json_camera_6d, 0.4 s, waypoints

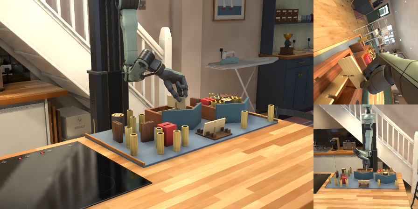R 119 -33 1843, 39 91 -14, 74 -22 64, 2, tips 20 44 149, 31 65 151, 8 65 150, -13 50 72. Base. Camera 1494, 0 -97 -25
{"arm": {"position": [0.119, -0.033, 1.843], "rotation": [-0.550, 0.353, 0.757, 0.737, -0.221, 0.639], "gripper": 0.002, "thumb": [0.020, 0.044, 0.149], "index": [0.031, 0.065, 0.151], "middle": [0.008, 0.065, 0.150], "ring": [-0.013, 0.050, 0.072]}, "base": [0.000, 0.000, 0.000]}

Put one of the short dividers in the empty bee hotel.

{"arm": {"position": [0.120, -0.026, 1.843], "rotation": [-0.563, 0.309, 0.767, 0.738, -0.229, 0.634], "gripper": 0.000, "thumb": [0.020, 0.051, 0.147], "index": [0.030, 0.062, 0.149], "middle": [0.008, 0.062, 0.149], "ring": [-0.013, 0.050, 0.072]}, "base": [0.000, 0.000, 0.000]}
